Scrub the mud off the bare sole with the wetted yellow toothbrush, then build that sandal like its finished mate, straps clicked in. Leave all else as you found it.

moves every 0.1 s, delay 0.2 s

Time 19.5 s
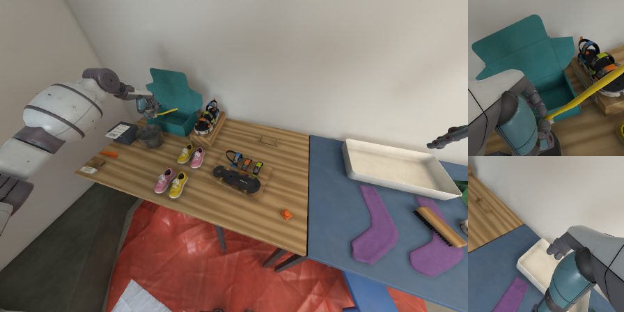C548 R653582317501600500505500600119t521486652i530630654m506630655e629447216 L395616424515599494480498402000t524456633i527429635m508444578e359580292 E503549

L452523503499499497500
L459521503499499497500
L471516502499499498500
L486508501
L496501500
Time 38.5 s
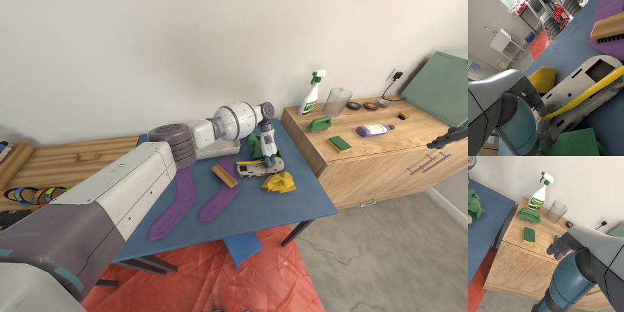C548 R653582318501600500505500600119t521486652i530630654m506630655e630447216 L545656380523597501487502599000t523455633i527429636m508444578e456580333 E503549

L537501505
L535501505
L526501503
L506502500e506496500
L486502498
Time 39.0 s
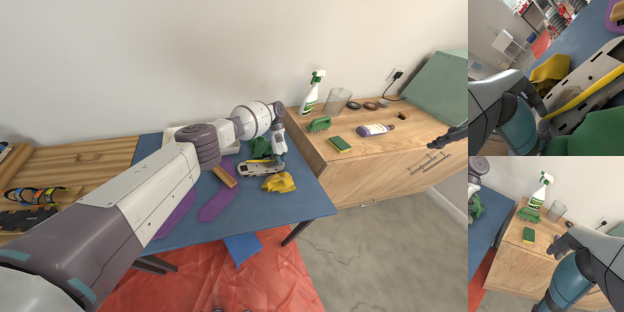C548 R653582318501600499505500600119t521486652i530630654m506630655e629446217 L559656382523597499487504599000t523455633i527429636m508444578e475578330 E503549

L469503496
L462503495
L464502496
L474502497
L494502499
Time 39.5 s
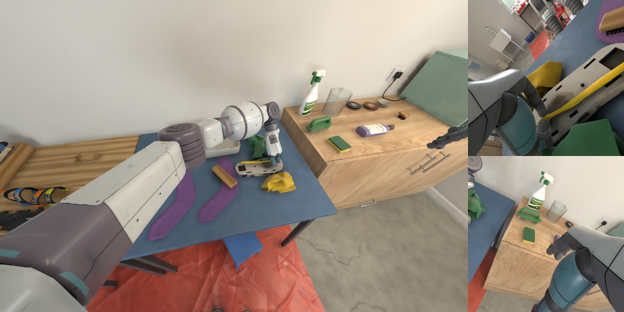C548 R653582317501600500505500600119t521486652i530630654m506630655e629447216 L549656380522597501487502599000t522455633i527429636m508444578e464579332 E503549

L513502502
L530501504e538493497
L537501505e550490495
L535501504
L527500503
